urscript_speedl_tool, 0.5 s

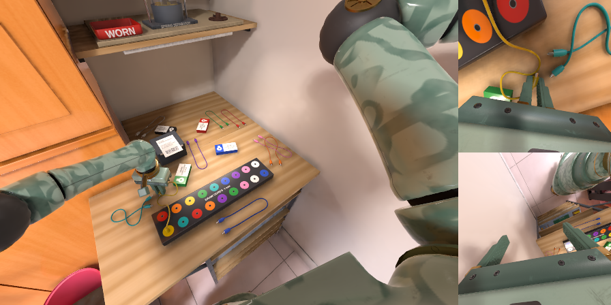R 431 211 165, 0 100 0, -94 0 -34, 110. L -261 579 345, 0 100 0, -100 0 9, 10. Base. Head -20 47. Camera 591, 0 73 68, 100 0 0

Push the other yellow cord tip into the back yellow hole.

speedl(in_tool([0.000, 0.000, 0.000, 0.00, 0.00, 0.00]), a=5) # right
rq_move(0) # right
speedl(in_tool([0.020, -0.003, -0.061, 0.00, -0.05, -0.01]), a=5) # left
rq_move(254) # left
set_base([0.000, 0.000, 0.000])
set_head([0.00, 0.00])
